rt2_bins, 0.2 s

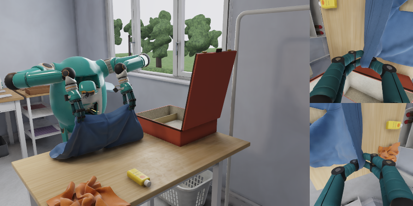R 553 -254 231, 37 1 -93, 93 3 37, 0, tips 0 -3 145, 12 10 146, -12 10 147. L 552 59 233, 38 1 -92, -92 -3 -38, 0, tips 0 11 145, 12 -2 145, -12 -2 146. Base. Camera 1748 -740 624, -75 61 -25, 64 77 -1

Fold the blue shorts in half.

0 125 137 128 128 128 134 255 128 128 128 128 128 128 128 128 128 119 137 128 128 129 133 255 128 128 128 128 128 128 128 128 128 135 129 123
